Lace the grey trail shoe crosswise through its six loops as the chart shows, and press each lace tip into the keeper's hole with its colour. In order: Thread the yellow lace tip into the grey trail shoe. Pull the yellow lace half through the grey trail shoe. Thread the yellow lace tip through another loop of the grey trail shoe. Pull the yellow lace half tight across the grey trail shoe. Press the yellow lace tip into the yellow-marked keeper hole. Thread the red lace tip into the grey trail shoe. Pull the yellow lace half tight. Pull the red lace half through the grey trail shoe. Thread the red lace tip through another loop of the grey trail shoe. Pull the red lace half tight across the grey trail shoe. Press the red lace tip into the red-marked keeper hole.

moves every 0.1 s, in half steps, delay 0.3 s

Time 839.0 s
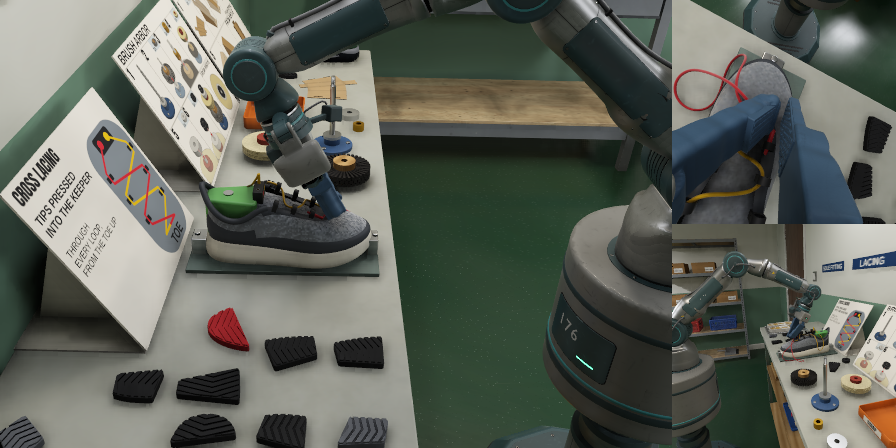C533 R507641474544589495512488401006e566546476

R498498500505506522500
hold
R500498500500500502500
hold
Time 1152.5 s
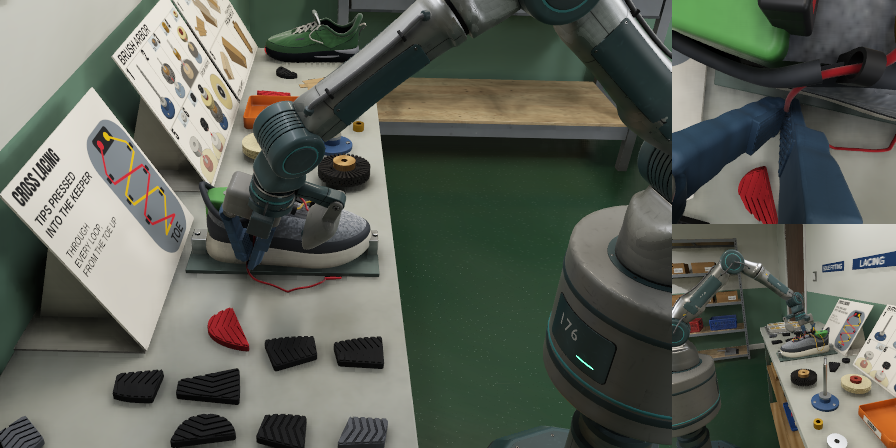C533 R473656462474592528595529493001e568544461

R504466497537492503500
R504464501536492501500
R504464503536492502500
R504464504536492502500
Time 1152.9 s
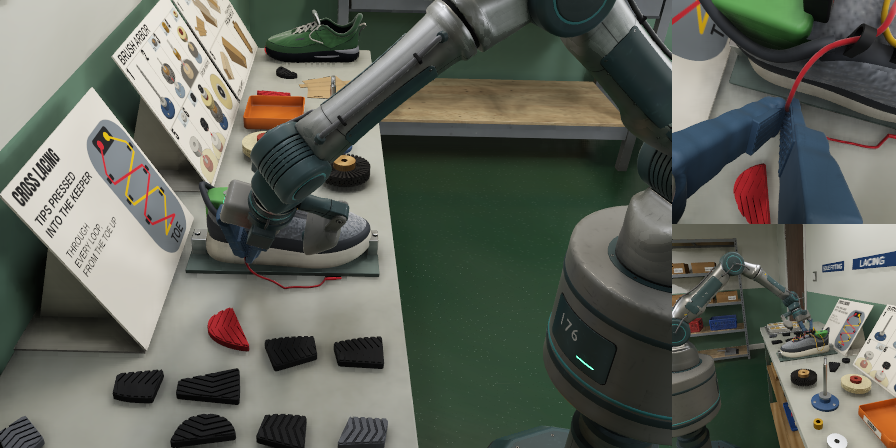C533 R472650460470583548595531506001e569545453

R504466502538492502500
R504468504538492502500
R505468508536492503500
R503468514536492503500
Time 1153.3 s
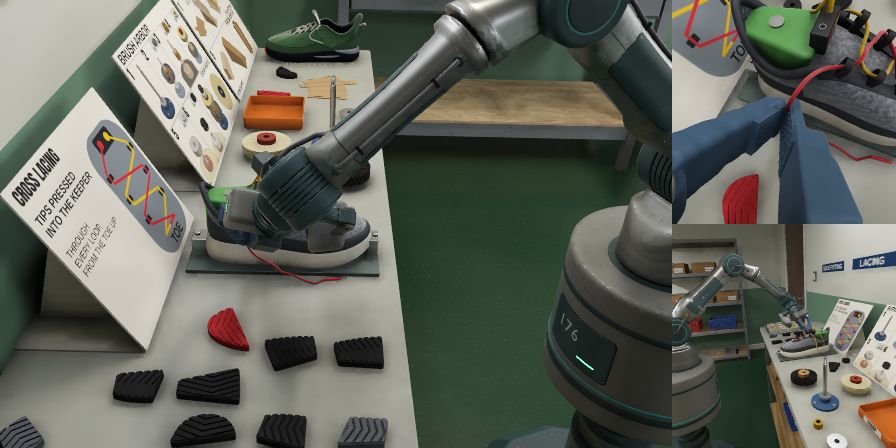C533 R473642460465567566594529520000e570547447

R501470516536492503500
R499474518538492503500
R500476522538492503500
R500478524536492501500
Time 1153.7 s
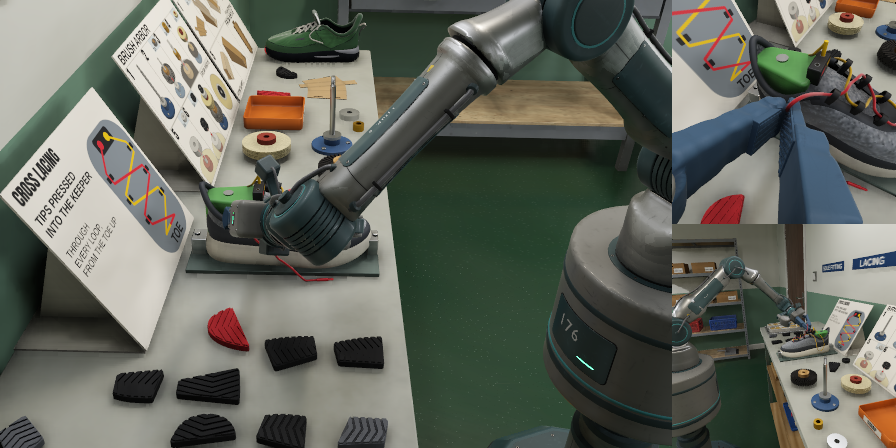C533 R473636462460546579591524533000e569549443

R500476526536492503500
R498478526536492503500
R499478524536492502500
R500476522537492502500
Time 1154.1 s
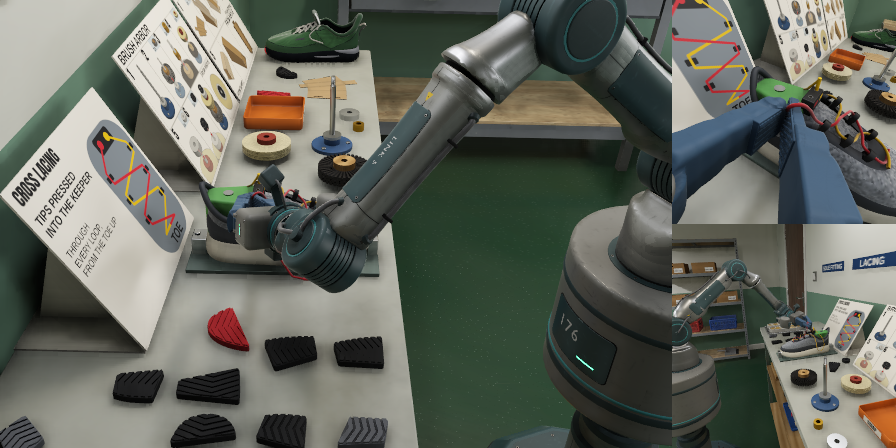C533 R472631467454523586589514544000e567552441

R499478521534492504500
R500486513521496501500
hold
R503496500502500501500
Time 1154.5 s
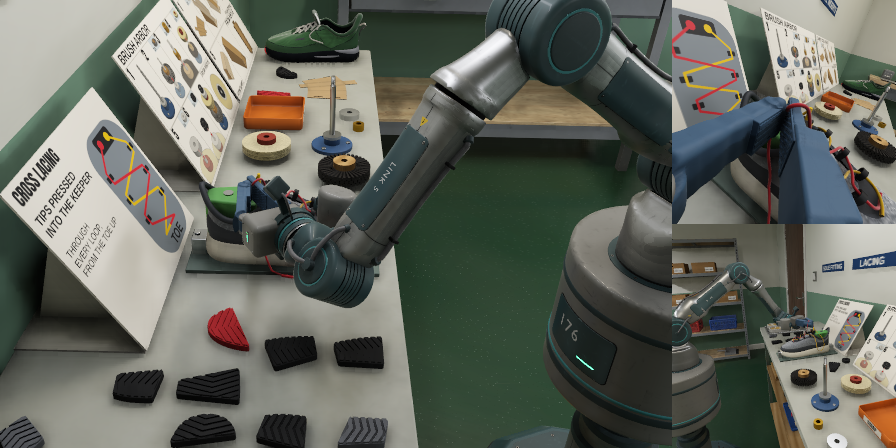C533 R472627472448499585585503552000e564556441

hold
hold
R502498501500500500514
R502498501500500500511
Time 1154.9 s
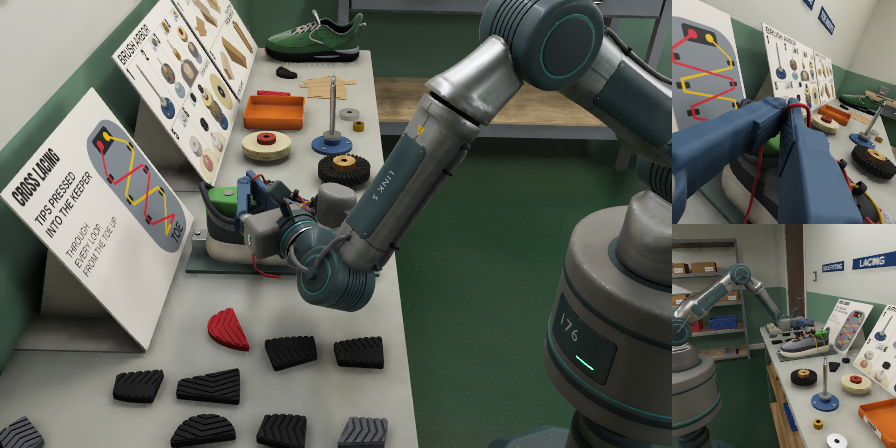C533 R471625473447493584585500553000e563557442

hold
hold
hold
hold
hold
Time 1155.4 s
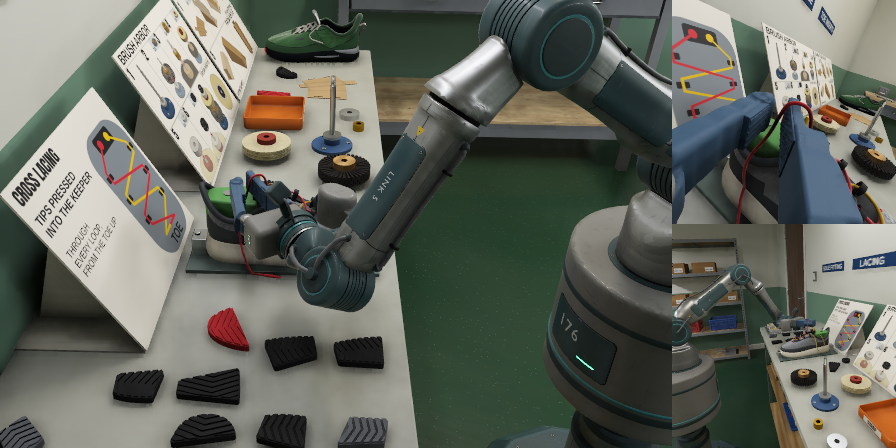C533 R471626473447493584585500553011e563557442

hold
hold
hold
R495484496498496499500
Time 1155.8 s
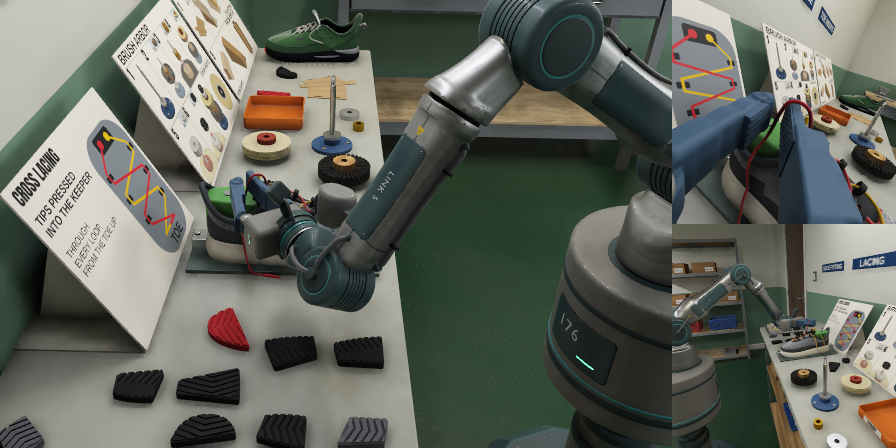C533 R471626473447493584585500553011e563557442

R486472492497494498500
R484464488497492498500
R482464487497492498500
R481464485497492498500
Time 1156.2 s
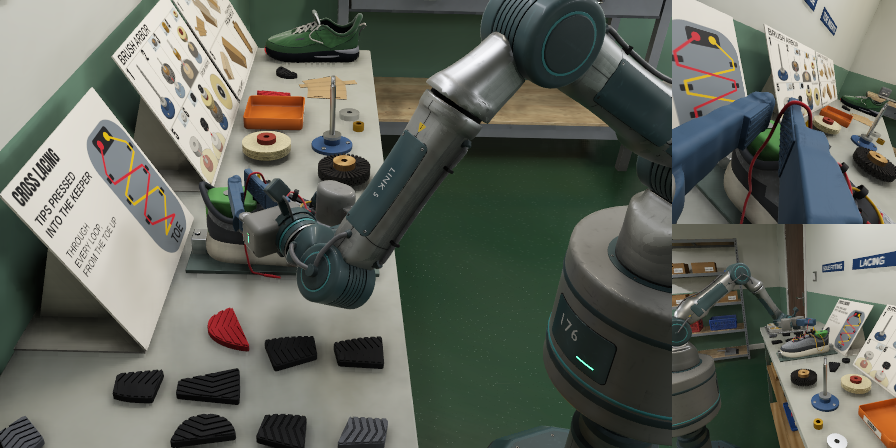C533 R470624472445494583584500555011e563557442

R479462482497492498500
R478460480497490497500
R477460478498490499500
R477458477498492499500
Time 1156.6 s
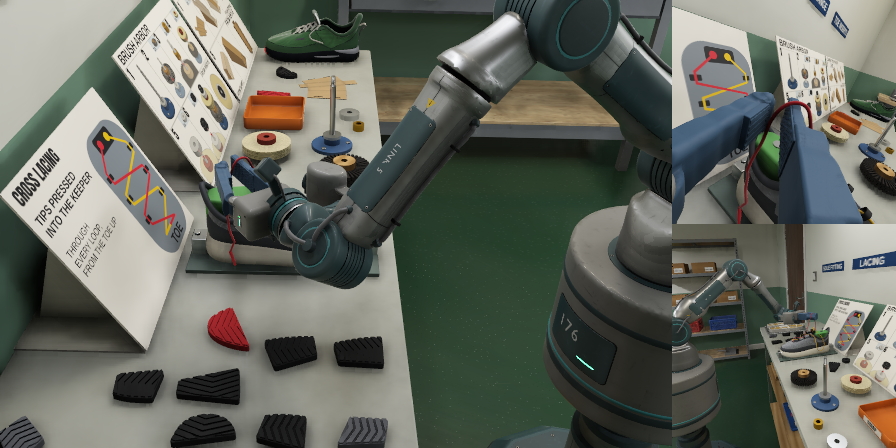C533 R466617469441497580581500559011e566552443

R477460475497492497500
R476458475496490498500
R481460474497490498500
R477460477497490498500
